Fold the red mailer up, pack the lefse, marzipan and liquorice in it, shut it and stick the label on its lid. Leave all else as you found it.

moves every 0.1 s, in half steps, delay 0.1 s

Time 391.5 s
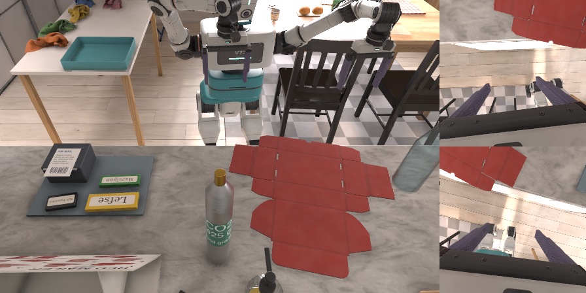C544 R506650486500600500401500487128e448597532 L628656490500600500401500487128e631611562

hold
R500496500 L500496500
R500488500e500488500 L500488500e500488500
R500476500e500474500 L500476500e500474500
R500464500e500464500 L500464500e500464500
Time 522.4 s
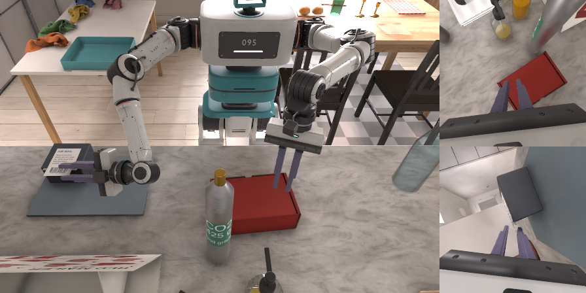C544 R385671396403518515508586449025e432617445 L541654371492596475405500531021e594596446

hold
R500500500500500500497
hold
R500500500500500500497
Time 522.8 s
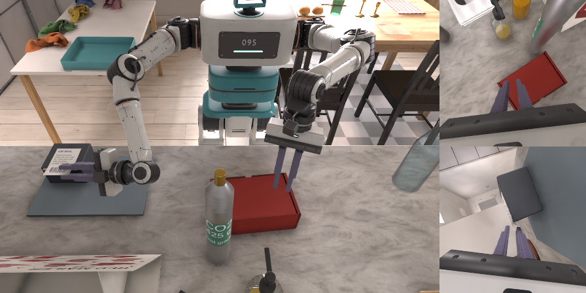C544 R385671396403518515508586449019e432617445 L541654371492596475405500531021e594596446

hold
R500500500500500500497
hold
R500500500500500500497
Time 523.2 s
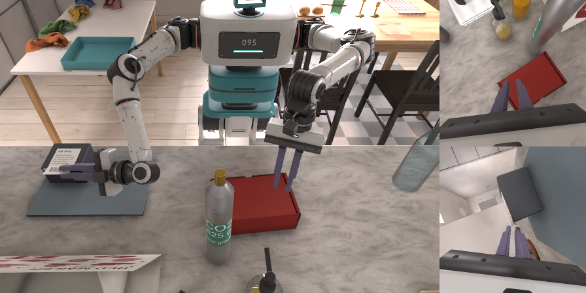C544 R385671396403518515508586449013e432617445 L541654371492596475405500531021e594596446

hold
R500500500500500500497
hold
R500502500500500500497
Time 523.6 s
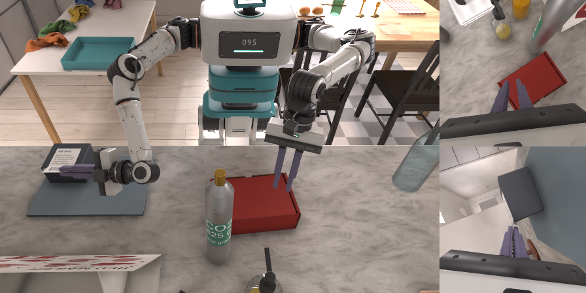C544 R385671396403518516507586449003e432617445 L541654371492596475405500531021e594596446

R501496497
R501492490
R499468484
R500446483
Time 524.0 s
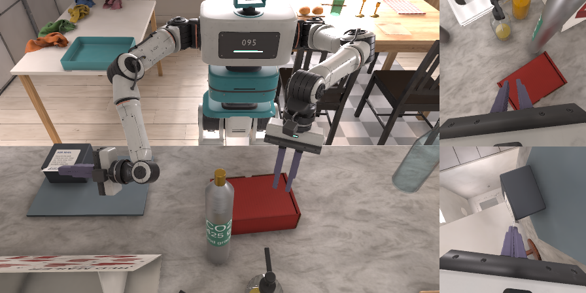C544 R385669395403517516507586450000e432616445 L541655371492596475405500531021e594596446

R502438484
R500440483
R500440483
R500440486
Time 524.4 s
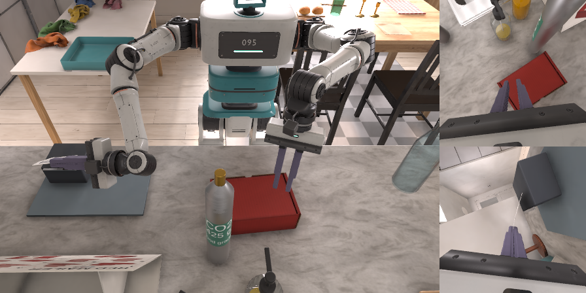C544 R385655391403518516508586449000e432610445 L541654371492596475405500531021e594596446

R500454493
R501470497
R500486500
R500496500
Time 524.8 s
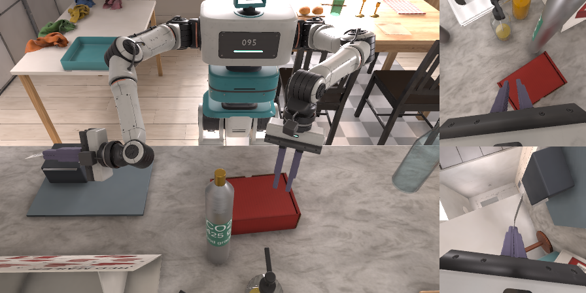C544 R385646390403518515508586449000e433605446 L541654371492596475405500531021e594596446

hold
hold
R490498485503488491500
R479494468504474481500e451476531
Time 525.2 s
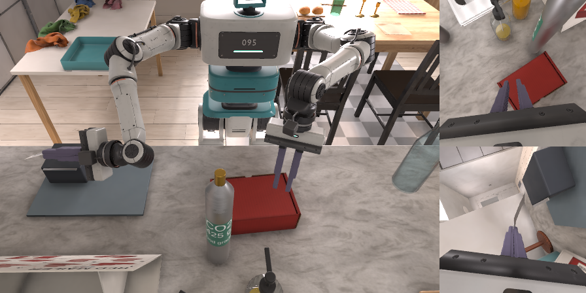C544 R385646389403518514509586450000e433605446 L541654371492596475405500531021e594596446

R480492456505460475500e430470550
R490492446507448471500e422474560
R509490438505438472500e422476567 Le497494502
R527490441505434475500e424490570
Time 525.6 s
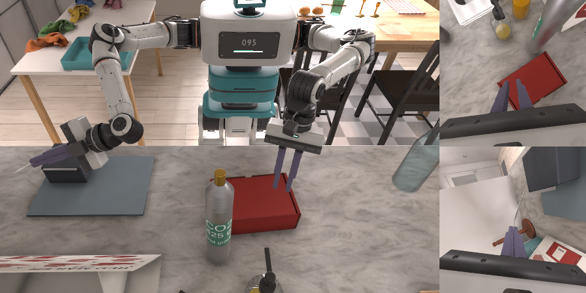C544 R382645379409537484541583462000e420599455 L541655371492596475405500531021e594596446

R551488446503432479500e430502569
R569488451499430484500e440508565
R587486458497430488500
R606484467496430491500
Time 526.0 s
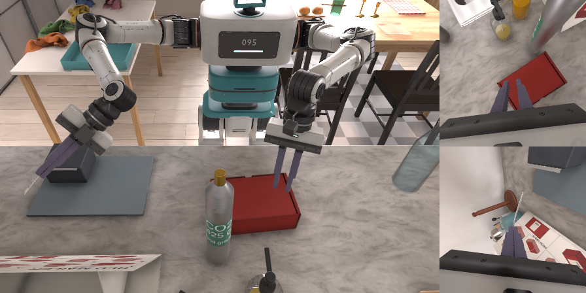C544 R395642368435549443565576492000e404598470 L541654371492596475405500531021e594595446

R624482479494428494500
R634482492491428497500
R644480506487430499500e472516548
R650480519486432500500e477514542
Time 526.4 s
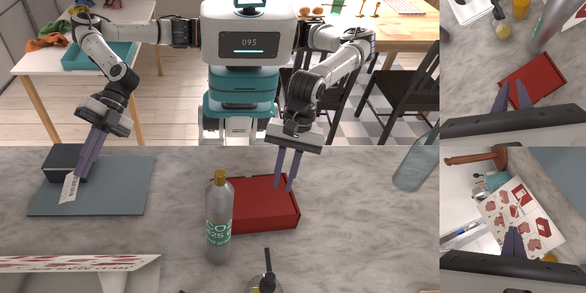C544 R423637364476547415563574523000e396602481 L541654371492596475405500531021e594595446

R651482531486432500500e482520534
R649484542486432500500e486520529
R646488551484434501500e488516525
R641492559484436501500
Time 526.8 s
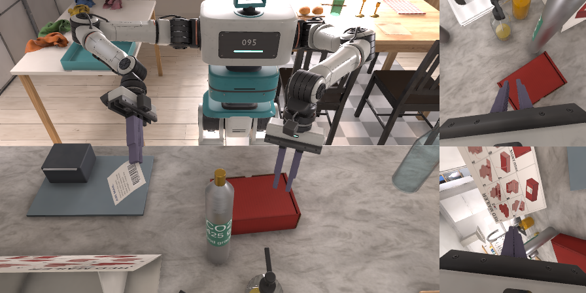C544 R456633372521536409545579542000e392606489 L541654371492596475405500531021e594595446

R634498566484438501500
R625502568484440501500
R607510563487444502500
R591514557488448501500
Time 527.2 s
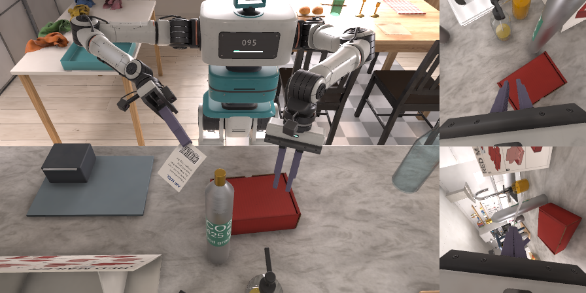C544 R484632387560525424523586547000e391608492 L541654371492596475405500531021e594595446

R572518546490454499500e529426471
R559524537491456501500e530442463
R553538529494456502500e532472447
R544546516496458501500e537490434
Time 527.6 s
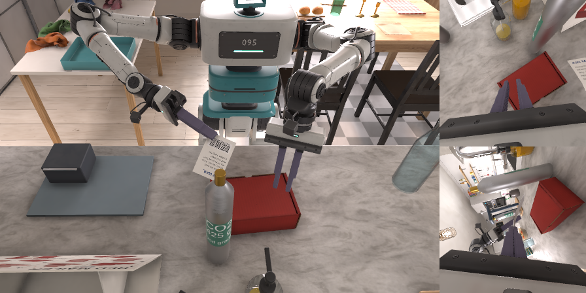C544 R499636397583521448506589545000e395597486 L541654371492596475405500531021e594595446

R538548499496462501500e543498428
R534548487494464499500e550508420
R532548479494468499500
R530546473496474498500
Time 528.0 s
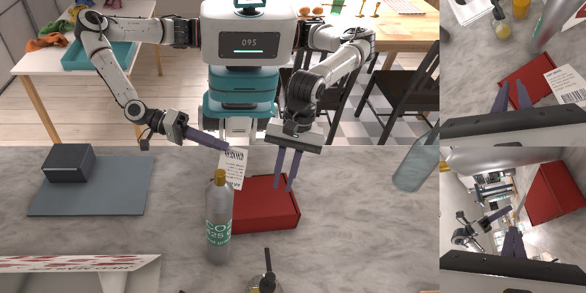C544 R507647396594519473494591541000e405596470 L541654371492596475405501531021e594595446

R529538471495480496500
R529532471494484494500
R524524474495488496500
R520518479496490498500
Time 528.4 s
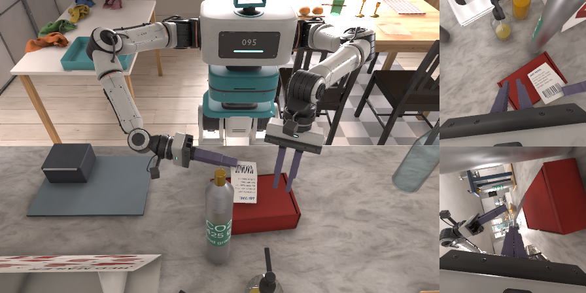C544 R514655390598516487490593536000e417603456 L541654371492596475405501531021e594595446

R514510488496494498500
hold
R500500500500502500500
hold
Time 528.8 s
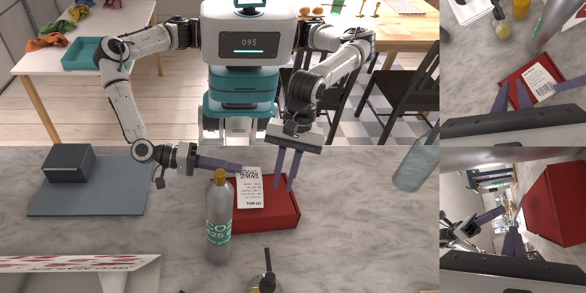C544 R516657388599514491490593534000e422607451 L541654371492596475405500531021e594595446

R499500498
R499508498 L493504500
R500518500 L480510499
R499532503 L464518500
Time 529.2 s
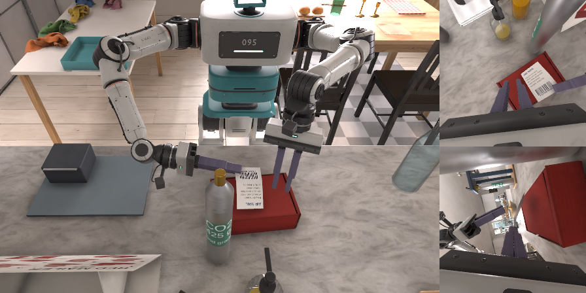C544 R516658388598514490490593534000e422607451 L540655371492596475405500531021e593595446

R497542507 L452524501
R498548511 L447528500
R497546514 L447528500
R498538508 L449530503
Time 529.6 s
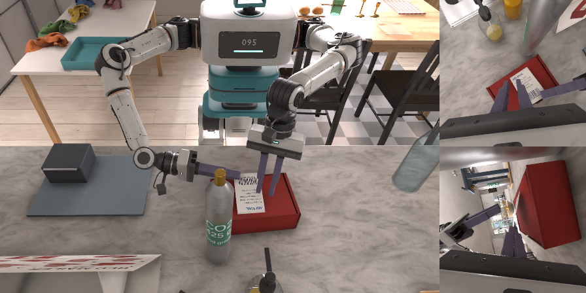C544 R516667390599514490490593534000e422612450 L529660371492596475405500531021e586598444

R499526503 L453536505
R502514499 L466544511
L482550517
L495548513
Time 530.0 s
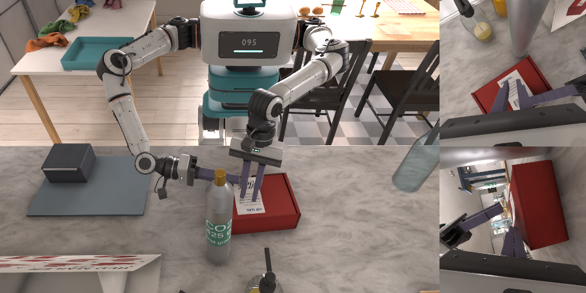C544 R516672390599514490490593534000e422616450 L521669373492596475405501531021e578602443

R500500500 L499544506
L500528493
L503516483
L504514473
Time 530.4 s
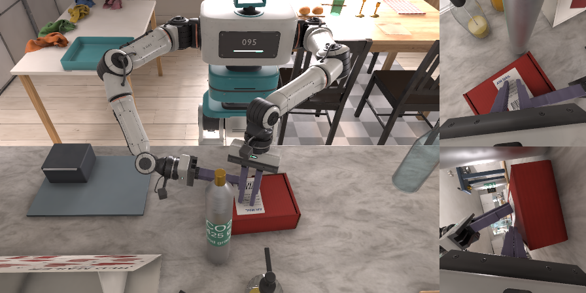C544 R516672390598515490489593534000e423616450 L520675373492596475405500531021e579605443

L505514465
L507512464499498498500
R499500503500498500515 L508510468
L504510478
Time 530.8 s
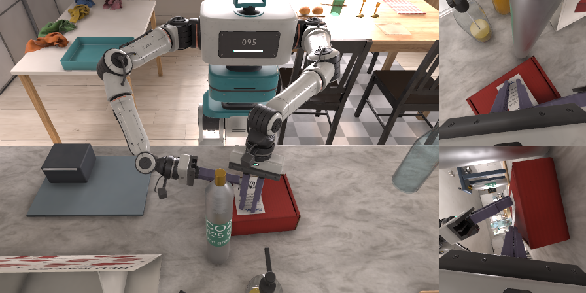C544 R516672390598514490490593534000e423616450 L521675368492597476405500531021e574608443

hold
R500502500
L502510492
hold
